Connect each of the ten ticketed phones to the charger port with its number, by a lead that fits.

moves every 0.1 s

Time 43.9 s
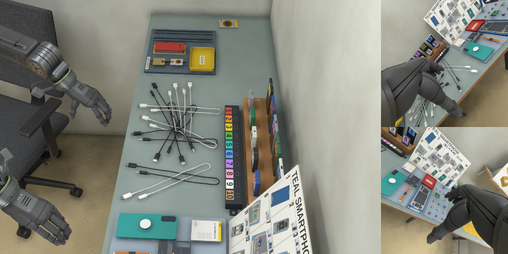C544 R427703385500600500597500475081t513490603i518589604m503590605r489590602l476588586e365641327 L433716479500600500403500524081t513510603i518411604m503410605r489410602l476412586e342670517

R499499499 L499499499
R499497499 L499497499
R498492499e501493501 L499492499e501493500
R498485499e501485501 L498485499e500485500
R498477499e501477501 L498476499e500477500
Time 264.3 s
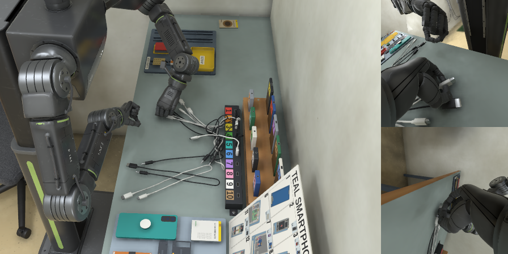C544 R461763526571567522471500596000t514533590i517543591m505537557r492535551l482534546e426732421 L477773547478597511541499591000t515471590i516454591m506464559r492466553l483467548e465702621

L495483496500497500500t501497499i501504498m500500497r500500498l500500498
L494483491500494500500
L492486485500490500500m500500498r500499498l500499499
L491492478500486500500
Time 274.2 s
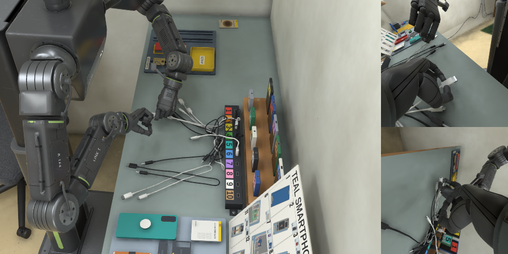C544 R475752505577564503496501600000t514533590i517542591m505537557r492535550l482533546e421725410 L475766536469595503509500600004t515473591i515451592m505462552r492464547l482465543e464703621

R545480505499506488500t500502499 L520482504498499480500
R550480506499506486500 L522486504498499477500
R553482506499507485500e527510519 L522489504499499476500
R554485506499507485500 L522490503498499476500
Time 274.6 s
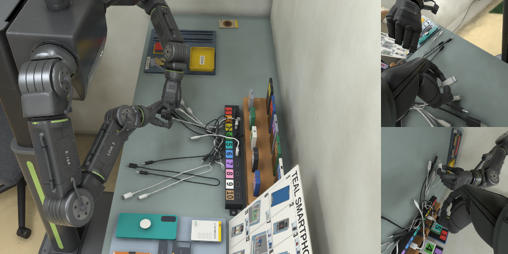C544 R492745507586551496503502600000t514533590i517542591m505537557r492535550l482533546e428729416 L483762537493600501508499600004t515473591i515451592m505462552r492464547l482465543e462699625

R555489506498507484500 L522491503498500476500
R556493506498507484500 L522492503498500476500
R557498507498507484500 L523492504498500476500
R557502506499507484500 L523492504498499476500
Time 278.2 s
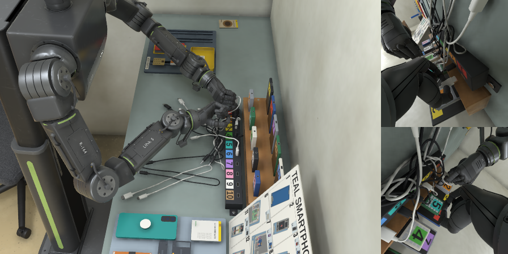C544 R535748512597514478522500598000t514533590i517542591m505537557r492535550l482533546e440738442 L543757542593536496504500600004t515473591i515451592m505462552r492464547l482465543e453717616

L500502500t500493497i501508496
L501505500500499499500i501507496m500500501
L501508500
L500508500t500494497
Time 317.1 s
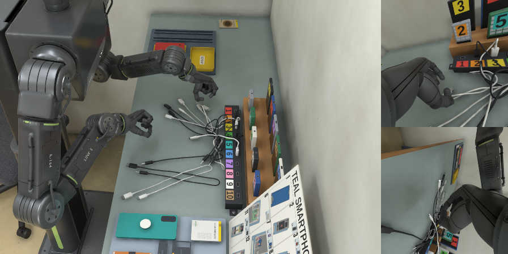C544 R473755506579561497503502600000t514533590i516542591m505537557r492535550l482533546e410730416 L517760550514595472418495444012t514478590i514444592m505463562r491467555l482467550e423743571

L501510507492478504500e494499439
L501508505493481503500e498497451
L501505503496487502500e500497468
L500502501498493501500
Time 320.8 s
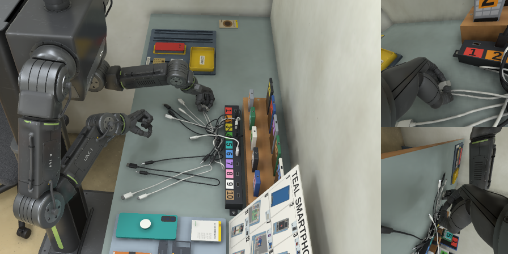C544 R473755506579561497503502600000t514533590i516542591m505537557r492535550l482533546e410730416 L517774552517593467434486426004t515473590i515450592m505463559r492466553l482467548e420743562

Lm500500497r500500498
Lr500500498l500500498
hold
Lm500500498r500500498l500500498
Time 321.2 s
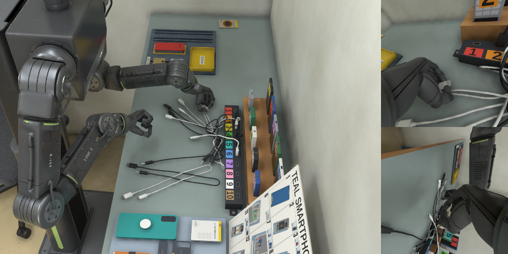C544 R473755506579561497503502600000t514533590i516542591m505537557r492535550l482533546e410730416 L517774552517593467434486426004t515474590i516450592m505463557r492467551l483467546e420743562

hold
R497500501500499501500 L500498500t500488495i501511494m500500498r500499498l500499499
R492502501500498502500 L500494500t500488494i501512493m500500498l500499499
R487503502501497503500 L500488500t501487494m500499498
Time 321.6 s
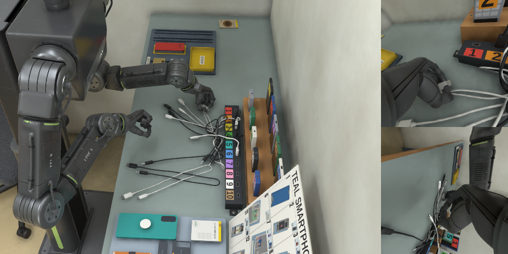C544 R472756506578562498502502600000t514533590i516542591m505537557r492535550l482533546e410729416 L517774552517593467434486426003t515473591i519451592m505463554r492466548l482466544e420743562

R483504503501496504500 L499482500500501499500t500491496i500509495r500499499l500499499
R482504503501496504500 L498478500500504499500t501494497i495505497m500499499
R482504503501496504500 L496478500500510499500
R485504502501497503500 L495481499500516499500r500499499e502499528
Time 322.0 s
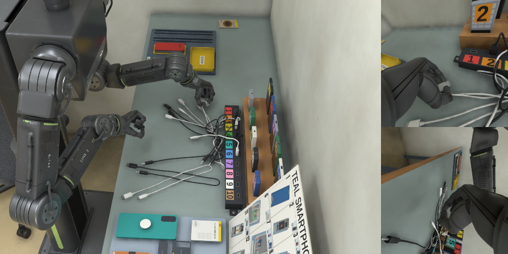C544 R466757507575566502497501600000t514533590i516542591m505537557r492535550l482533546e409728414 L517767552515593466430486430005t514474591i515451592m505462553r492465548l482465543e421743563

L493485499500520499500e503497547
L492488499500523499500t501493497e506493561
L491491500500525499500t501491496i502508496e505491560
L491493499500525499500t501490496i502509495e504489551
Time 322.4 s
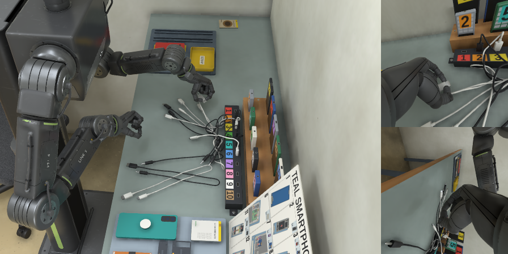C544 R464758507575567503496500600000t514533590i516542591m505537557r492535550l482533546e408728414 L515763551509593464416488447005t515474591i515451592m505462553r492464547l482465543e422741579

L491495498500525499500t501489495i502510494
L491495498500525499500t501488494i501512493
L491495498500526499500t501487493
L491495498500526499500
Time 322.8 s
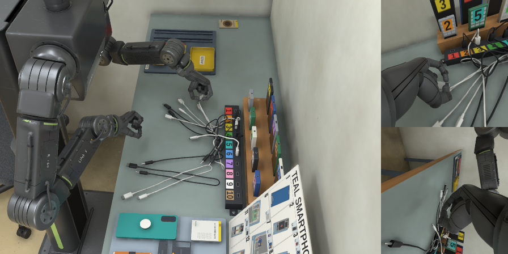C544 R465758507575567503496500600000t514533590i516542591m505537557r492535550l482533546e408728414 L511762550498593464403489477000t514467588i520458588m505462553r492464547l482465543e423737592

L491496498500525499500t502488494
L490496497500525498500t502493497i498504499l500499500
L490496497500525498500t500503503i496497504m500502510r500502508l500502507
L489496496500525499500t500499503i496499504
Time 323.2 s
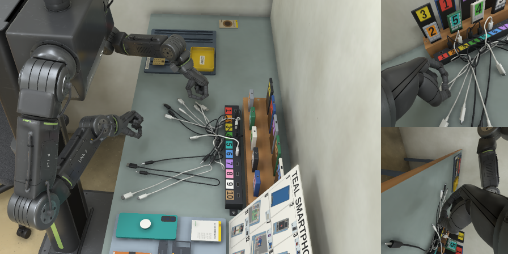C544 R465758507575567503496500600000t514533590i516542591m505537557r492535550l482533546e408728414 L508761550490594466401491505000t514467589i518458590m505464557r492466551l482467546e424733601

L489497495499524499500t500498502i497499502m500501508r500501507
L492498496499517500500t500496501i499501500
L495499498499510500500t501497498i501504498m500499500l501500500
Lt501498498m500500498r500500498l501499498
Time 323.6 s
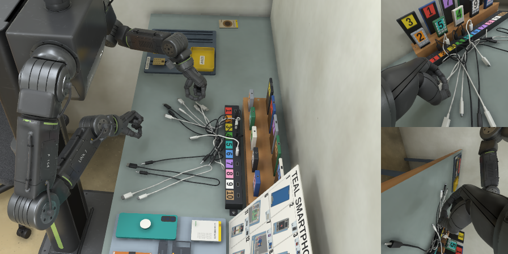C544 R465758507575567503496500600000t514533590i516542591m505537557r492535550l482533546e408728414 L505760549484593468403491523000t514466591i516457592m505464562r492466555l482467550e427729608

Lt501498498m500500497l501500498
Li500503498r500500497l500500498
Lm500500498
L500500501500497500500t501498499i500502499
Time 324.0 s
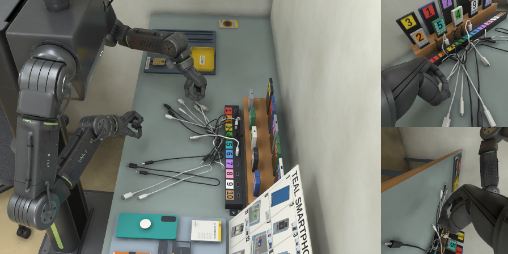C544 R465758507575567503496500600000t514533590i516542591m505537557r492535550l482533546e408728414 L505760549484593468403492524000t514466590i516458591m505464559r492466552l482467547e427729608

L501501502500492500500i500500499m500500501r500500501l500500501
L502502504500486500500t500503500i499494500m500500502
L502503505500480500500t501500500i499497500m500499503r500500503
L503503505499477500500t500504500i499494500m500500502l500500502
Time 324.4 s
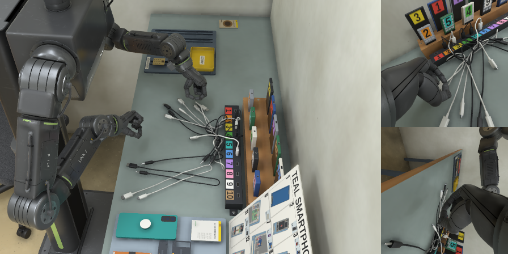C544 R465758507575567503496500600000t514533590i516542591m505537557r492535550l482533546e408728414 L506761550488593466401491512000t514468590i516454591m506463561r492466554l482467548e424731605

L503503506499476500500t500501500i500498500m500500502
L503504506499476500500t500504500i499496500
L504504506500475500500t500501500i500499500
L504504506500475500500t500504500i499496500
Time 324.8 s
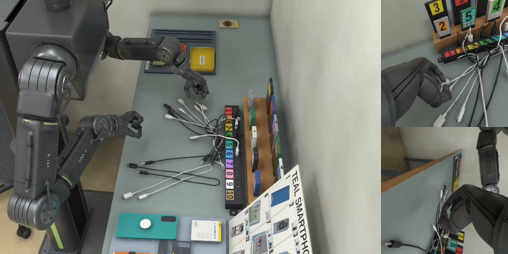C544 R465758507575567503496500600000t514533590i516542591m505537557r492535550l482533546e408728414 L508762552499593462402491481001t514470590i515450591m506463562r492466555l482467550e419735597

L504504505500475500500t500501500i500499500
L504503505500475500500t500504500i499496500
L503504505500476500500t500501500i500499500
L503504506500476500500t500504500i499496500
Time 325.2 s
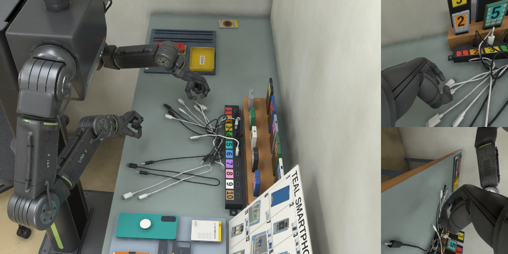C544 R465758507575567503496500600000t514533590i516542591m505537557r492535550l482533546e408728414 L510763554509592463411491455005t514473590i515447591m506463562r492466555l482467550e416739586

L503504506499476501500t500501500i500499500e498507473
L504504505499476501500t500504500i500497500e502505482
L504503504499477500500i500498500e506503490
L503502503500483500500e506502496
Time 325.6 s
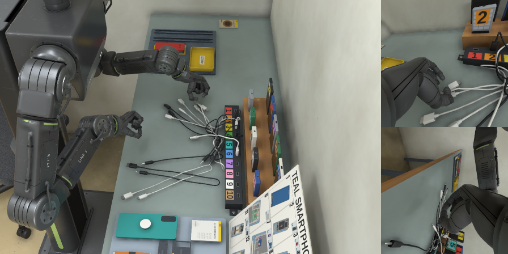C544 R465758507575567503496500600000t514533590i516542591m505537557r492535550l482533546e408728414 L511765555518592465427489433010t514477590i515444591m506463562r492466555l482467550e416740579

L501501502500490500500
hold
L500500501
hold
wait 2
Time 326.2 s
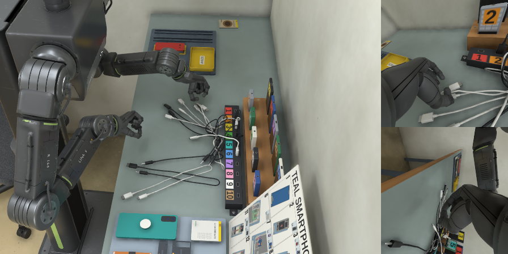C544 R465758507575567503496500600000t514533590i516542591m505537557r492535550l482533546e408728414 L512765556520592467431489429011t514477590i515444592m506463562r492466555l482467550e417741579

L505501495504500501500e507503488
L510504490507501503500e510506463
L515510484510501505500t500499500i500501500e515507451
L515516482510502506500e517505453
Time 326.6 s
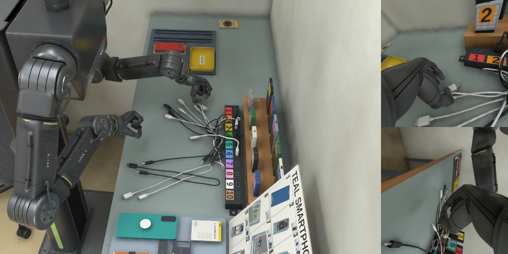C544 R464758507575567503496500600000t514533590i516542591m505537557r492535550l482533546e408728414 L514766554518594471430491429011t514477590i515444592m506463562r492466555l482467550e420742570

L511519486508501505500e512502470
L506520493
L501517498
L500514500
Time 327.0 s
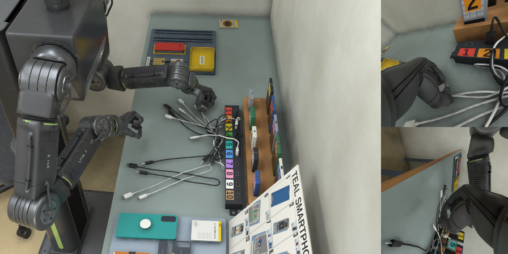C544 R465758507575567503496500600000t514533590i516542591m505537557r492535550l482533546e408727414 L517772550512597478430493429010t514476590i515445591m506463562r492466555l482467550e423743563

hold
hold
hold
Lt500498500i500503500
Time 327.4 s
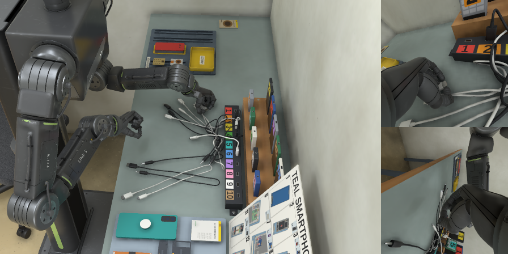C544 R464758507575567503496500600000t514533590i516542591m505537557r492535550l482533546e408727414 L517775550513597478430493429010t514476590i515445591m506463562r492466555l482467550e422743563

Lt500496500i500505500
hold
Li500505500
Lt500498500i500505500
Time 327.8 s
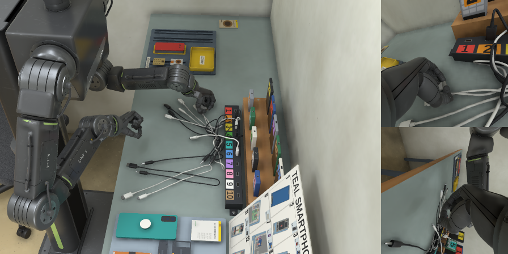C544 R465758507575567503496500600000t514533590i516542591m505537557r492535550l482533546e408727414 L517775550513597478430493429004t514473590i515450591m506464562r492466555l482467550e422743563

Lt500498500
L499501500t500501499i500501499
Lt501497498i501504498m500500498r500500499l500500499
Lt501494498i501506497m500500497r500500497l501500498
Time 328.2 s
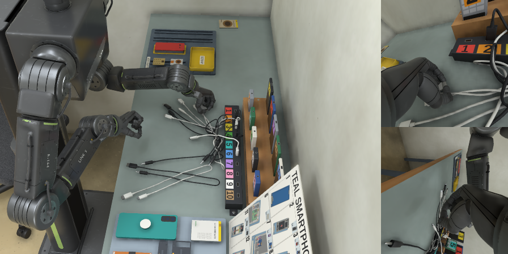C544 R465758507575567503496500600000t514533590i516542591m505537557r492535550l482533546e408727414 L517775550513597478430493429003t515473590i515452591m506463562r492466555l482467550e422743563

L502500500500502500500
L505500499500504500500m500500497l501500498
L508500499500506500500t500495498i501505498m500500497r500500498l501500498
L510500498500506500500r500500498
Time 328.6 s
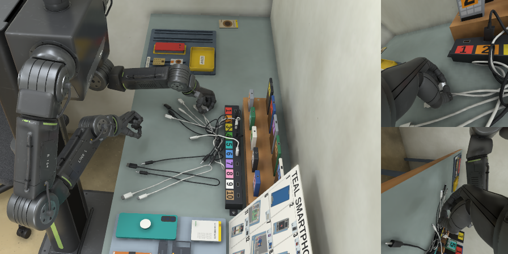C544 R464758507575567503496500600000t514533590i516542591m505537557r492535550l482533546e408727414 L518775550512597478428493431001t514472590i516454590m506463558r492466552l483467547e424743564

L510501498500506500500t501494497i501505498m500500497r500500498l500500498
L510501498500506500500
L510500498500506500500m500500497r499500498l500500498
L509499498500506499500t500497500i500502500
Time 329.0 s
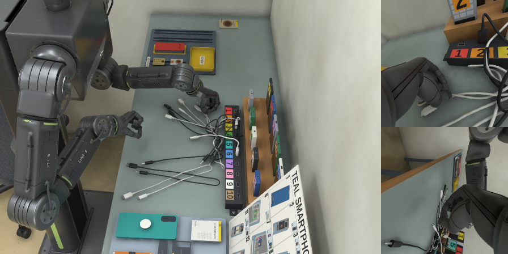C544 R465758507575567503496500600000t514533590i516542591m505537557r492535550l482533546e408727414 L522775549510597477423493436000t515468588i517458589m506463555r492466550l483467545e427743565

L506499499t500501501i500498501m500500501r499500500l501500500
Lt499506502i498491502m500500504r500500503l500500501
L501499500500501500500t499510503i498486502m500502505l500500504
Lt500510502i498488501m500500506
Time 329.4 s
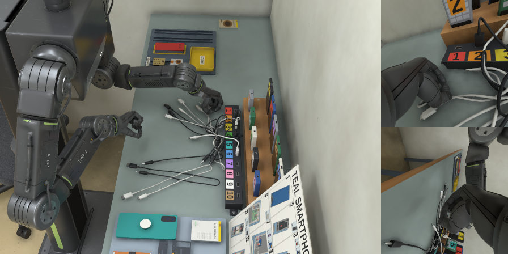C544 R465758507575567503496500600000t514533590i516542591m505537557r492535550l482533546e408727414 L523775549510597477421494439000t514471589i516453591m506464557r492467551l482467545e428743566

Li499492501m499499505r500500502
Li499495501r500500502l500500502
hold
L499500501499500500500r500500502
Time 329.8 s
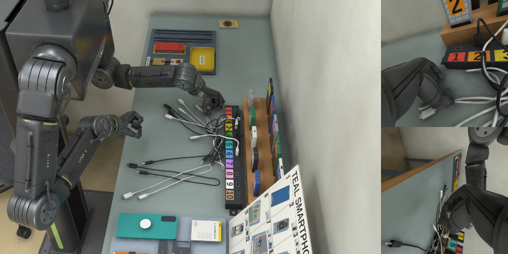C544 R465758507575567503496500600000t514533590i516542591m505537557r492535550l482533546e408727414 L523775549510597477421494439013t515479591i514443591m505463562r492466554l482467549e428743566

L497500503497500498500i500498501l500500501e496500508
L495500506496500497500e492500515
L493500509494499496500e489499521
L492500510494499495500e487498522
